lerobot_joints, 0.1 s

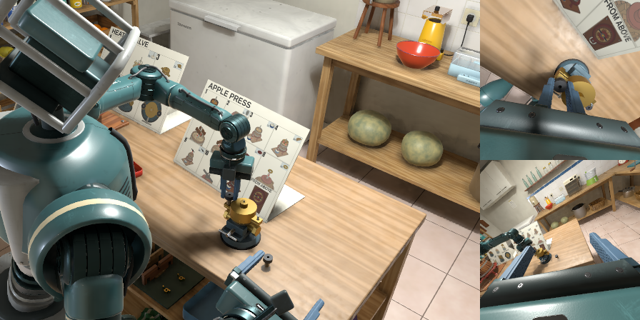R joints -10 29 62 138 -78 82 -7, 328 -343 357, 81 56 -18, 50 -82 -28, 110. L joints 80 42 -90 102 82 -85 -64, 456 170 124, 0 0 -100, 82 -57 0, 23. Torso joints 405. Base. Camera 3 -795 949, 37 75 -55, 92 -39 8
{"right_j1.pos": -10.4, "right_j2.pos": 28.9, "right_j3.pos": 62.4, "right_j4.pos": 138.2, "right_j5.pos": -77.8, "right_j6.pos": 81.9, "right_j7.pos": -7.2, "right_grip.pos": 100, "left_j1.pos": 80.5, "left_j2.pos": 41.6, "left_j3.pos": -90.1, "left_j4.pos": 101.9, "left_j5.pos": 81.5, "left_j6.pos": -85.3, "left_j7.pos": -63.8, "left_grip.pos": 21, "t1.pos": 405.5, "forward.pos": 0.0, "left.pos": 0.0, "turn_left.pos": 0.0}

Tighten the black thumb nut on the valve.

{"right_j1.pos": -10.4, "right_j2.pos": 28.9, "right_j3.pos": 62.5, "right_j4.pos": 138.2, "right_j5.pos": -77.7, "right_j6.pos": 82.0, "right_j7.pos": -7.2, "right_grip.pos": 100, "left_j1.pos": 80.8, "left_j2.pos": 41.7, "left_j3.pos": -90.3, "left_j4.pos": 101.9, "left_j5.pos": 82.0, "left_j6.pos": -85.2, "left_j7.pos": -90.3, "left_grip.pos": 0, "t1.pos": 405.6, "forward.pos": -0.1, "left.pos": -0.1, "turn_left.pos": 0.0}
